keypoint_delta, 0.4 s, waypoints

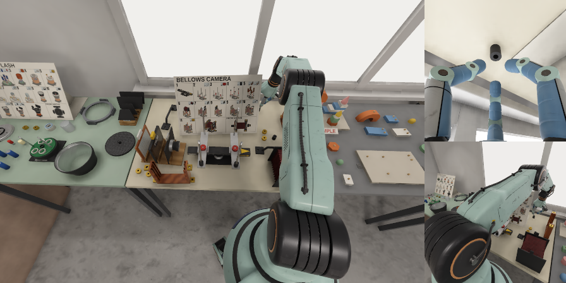R 279 705 753, -16 98 14, -98 -13 -17, 31, tips 0 -23 147, 21 12 146, -20 12 147. Base. Camera 771, 0 83 56, 100 0 0

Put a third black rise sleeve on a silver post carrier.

R499544498500500501500500502t500500500i500500500m500500500 B500500500
